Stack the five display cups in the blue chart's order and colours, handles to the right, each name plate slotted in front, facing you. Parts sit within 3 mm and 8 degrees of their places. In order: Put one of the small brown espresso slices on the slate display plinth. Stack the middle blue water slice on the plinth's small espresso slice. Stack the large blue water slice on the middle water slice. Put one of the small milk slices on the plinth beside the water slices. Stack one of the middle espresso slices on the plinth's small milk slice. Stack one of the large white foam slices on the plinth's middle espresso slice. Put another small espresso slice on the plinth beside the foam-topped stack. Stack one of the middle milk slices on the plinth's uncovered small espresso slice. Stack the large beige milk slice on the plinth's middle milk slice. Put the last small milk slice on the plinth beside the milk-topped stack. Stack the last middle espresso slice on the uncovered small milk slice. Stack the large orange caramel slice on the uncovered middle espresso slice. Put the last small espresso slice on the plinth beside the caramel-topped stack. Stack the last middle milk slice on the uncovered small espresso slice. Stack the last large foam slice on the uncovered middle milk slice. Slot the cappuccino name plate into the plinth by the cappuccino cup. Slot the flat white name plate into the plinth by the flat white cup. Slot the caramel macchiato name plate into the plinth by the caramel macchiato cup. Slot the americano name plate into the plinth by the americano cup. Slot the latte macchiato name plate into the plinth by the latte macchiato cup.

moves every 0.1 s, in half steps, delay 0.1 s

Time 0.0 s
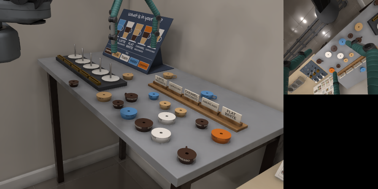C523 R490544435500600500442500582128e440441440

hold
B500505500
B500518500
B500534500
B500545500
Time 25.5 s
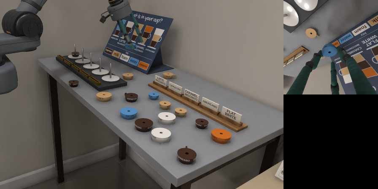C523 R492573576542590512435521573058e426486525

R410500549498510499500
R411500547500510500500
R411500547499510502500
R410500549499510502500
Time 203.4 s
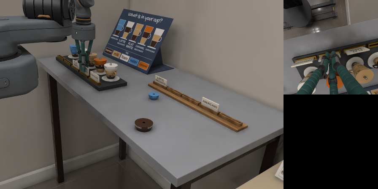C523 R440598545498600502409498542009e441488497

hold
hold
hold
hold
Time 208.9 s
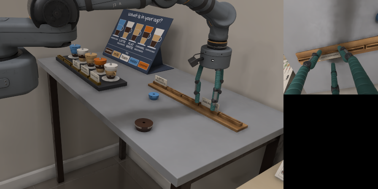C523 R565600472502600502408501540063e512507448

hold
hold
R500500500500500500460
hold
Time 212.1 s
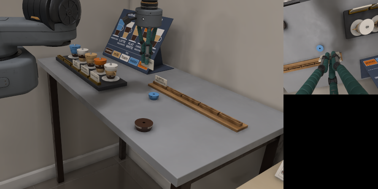C523 R507575512501600503409499541009e477474467

hold
B500504500
B500515500
B500530500
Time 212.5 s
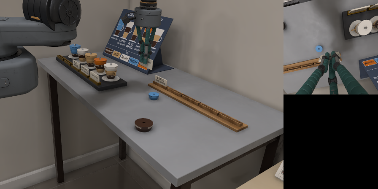C523 R507575513500600504409499541009e477474467

B500544500
B500553500
B500557500
B500555500
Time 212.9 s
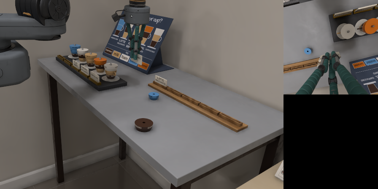C523 R495575530500600503409499541009e467474481

B500548500
B500536500
B500521500
hold
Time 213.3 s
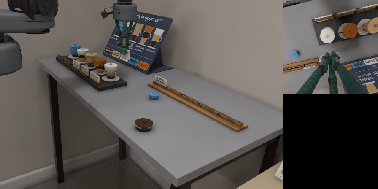C523 R483575546501600503409499541009e455474499

hold
hold
hold
hold
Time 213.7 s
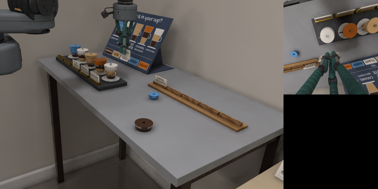C523 R484575545500600504409499541009e454474500

hold
hold
hold
hold
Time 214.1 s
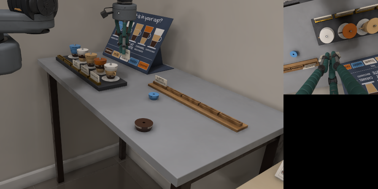C523 R484575545500600503409499541009e454474500

hold
R487500509
R470500521
R444500539
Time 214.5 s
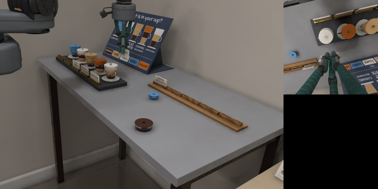C523 R482575547500600504409499541009e454474500

R425500552
R415500558500500500500
R411498561501500503500
R411498561
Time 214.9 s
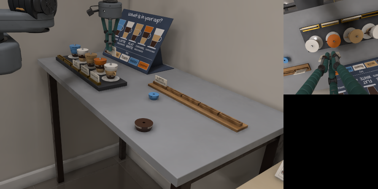C523 R466575558500600503409499541009e445473507

R411500561
R411500561502500501500
R411500561
R412500559501500503500
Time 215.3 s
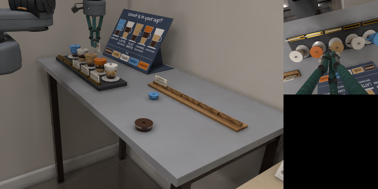C523 R446575571499600504409498541009e435475516

R414500560
R413504562
R411506561502500501500
R411508561
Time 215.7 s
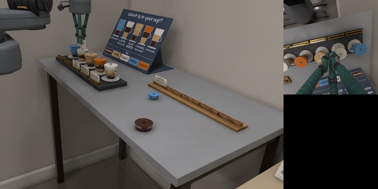C523 R427576585498600504409497541009e423479527

R413512562504500502500
R414520560
R418526557
R427538553502500501500
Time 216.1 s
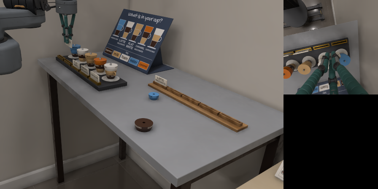C523 R408579598497600505409496541009e411486537

R438548543
R464546527
R487538512
R499528502
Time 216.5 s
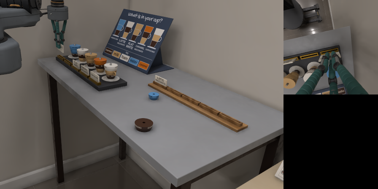C523 R397588606497600505409496542009e401497546

R500520500
R500512500
hold
hold
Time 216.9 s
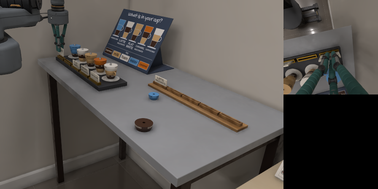C523 R397592606497600505409495541009e401499546

hold
hold
R500502500
hold
R500500500
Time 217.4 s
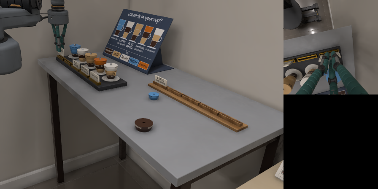C523 R397592606497600505409495541009e401499546

hold
hold
R502504501499502502500
R501510503
R501514503
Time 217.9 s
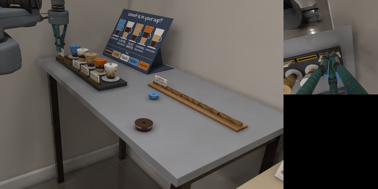C523 R397593606496600505410495542009e402500546

R500512500
R504508497
R505504494e507502495
R503504495e506506496
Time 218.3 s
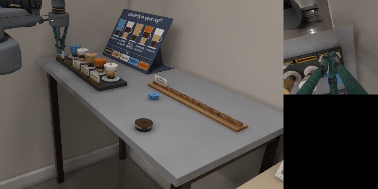C523 R398595606496600505410495542009e402501547

R501508498
R499512502497500496500
R498514504494500495500
R498512504494500495500
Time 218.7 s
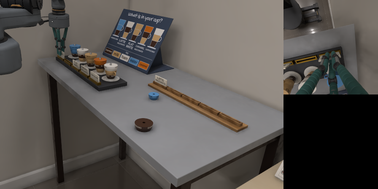C523 R398597606497600504409496542009e402503547

R499508502496500496522
hold
R499502502498500499500
R499500502
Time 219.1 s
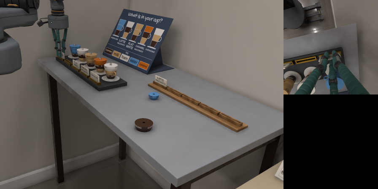C523 R398598606500600500409500542019e399506549

hold
hold
hold
hold
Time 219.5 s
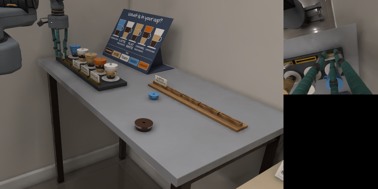C523 R398598606500600500409500542031e399507550

hold
hold
hold
R500484500
R504464497
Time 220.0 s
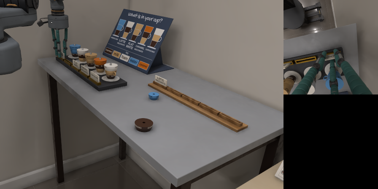C523 R397598606500600500409500542031e399507550

R520440488
R539426475500500500540
R564434461500500500540
R581454449500500500540
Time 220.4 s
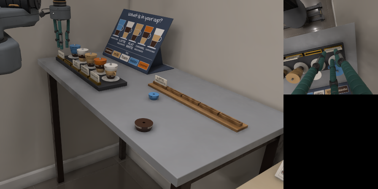C523 R403585603500600501409500542036e402497546

R590472445499500502540
R593482444497500501540
R593488444497500501540
R593492444
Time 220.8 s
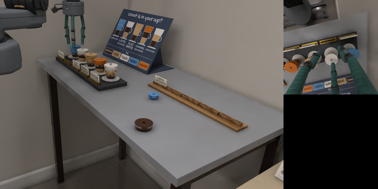C523 R423579590500600501409500542069e416486536

R594496442
R596498443
R595500445
R593500444
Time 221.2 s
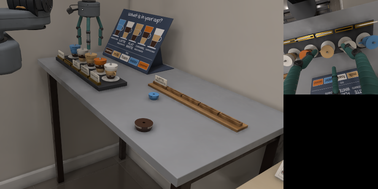C523 R443578578499600500409499542096e429480527

R594500442
R594500442
R593500444
R595500445
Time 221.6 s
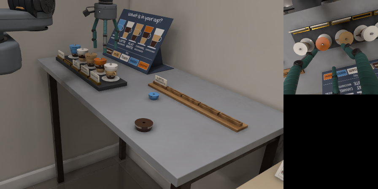C523 R464578565499600500409499542096e441478518

R595500445
R596500443499498497500
R594502442
R593502444500500500500
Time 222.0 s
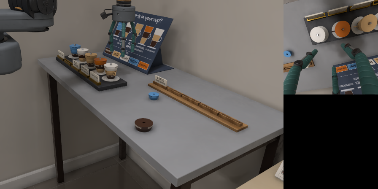C523 R484578553500600500409500541096e453479510

R593504444
R595508445
R595512445
R592516446
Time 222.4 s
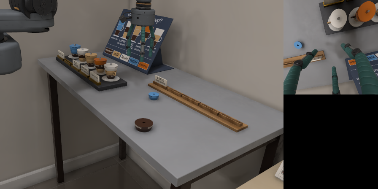C523 R505579540499600500409499541096e465483503

R587522447
R576530455
R551534470
R525534486
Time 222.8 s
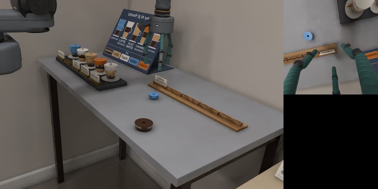C523 R522585529499600500409499541096e476493497

R508528497
R503522499
hold
R500504500
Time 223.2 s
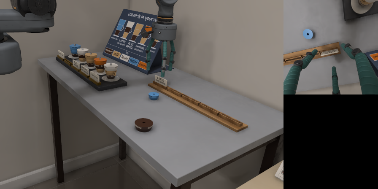C523 R524591528499600500409499541096e478498497

hold
hold
hold
hold
R500512500501498498460
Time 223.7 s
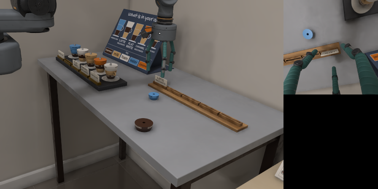C523 R524591528499600500409499541096e478498497

R500524500501498498460
R500536500500498500460
R500542500500498500460
R500534500500500500460
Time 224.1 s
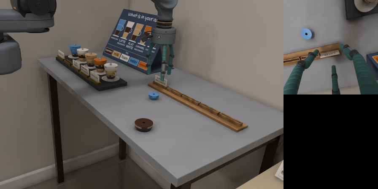C523 R524595528500600500408500540083e479500497

R500520500500500500466
R500508500
hold
hold
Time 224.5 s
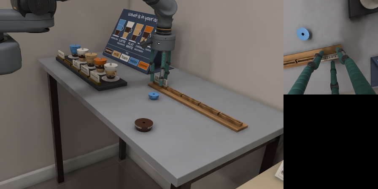C523 R524601528500600500408500540047e480503498

R500500500500500500460
hold
hold
hold
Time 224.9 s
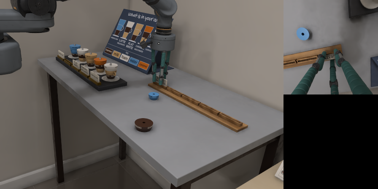C523 R524601528500600500408500540030e480503498

hold
hold
hold
hold
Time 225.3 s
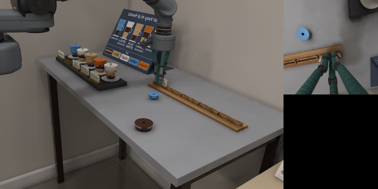C523 R524601528500600500408500540010e480503498

hold
hold
hold
hold
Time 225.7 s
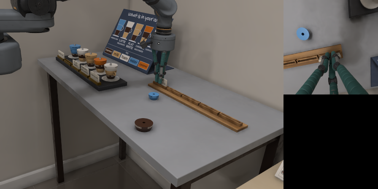C523 R524601528500600500408500540009e480503498

R500488500
R499474502
R495454502
R488438505
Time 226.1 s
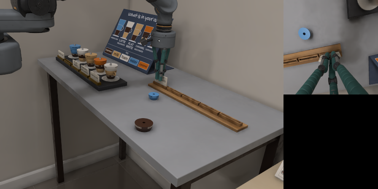C523 R524597528500600500408500540009e479502497

R466426514e475446496
R441426529
R422438539
R410456545501502503500
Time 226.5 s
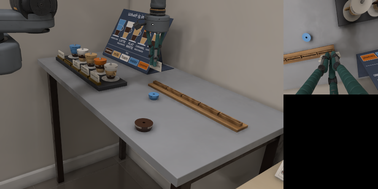C523 R515581533501600500408501540009e473489497

R404472548
R402480547501500503500
R402488549501500503500
R401492551
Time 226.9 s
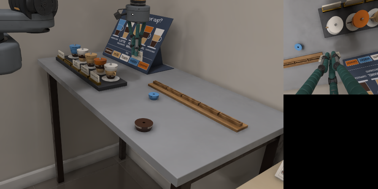C523 R495575543500600501409499540009e461478501

R401496551501500503500
R401498551
R402500549
R402500549501500503500
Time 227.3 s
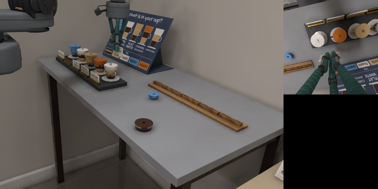C523 R473575555499600502409498540009e449474507

R401500551
R402502549502502501500
R402504549502502501500
R402504549504500502500
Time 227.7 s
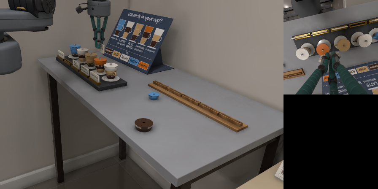C523 R451575565498600503409498541009e438472514

R402508549
R402512549501500503500
R403518550
R406524549502500501500
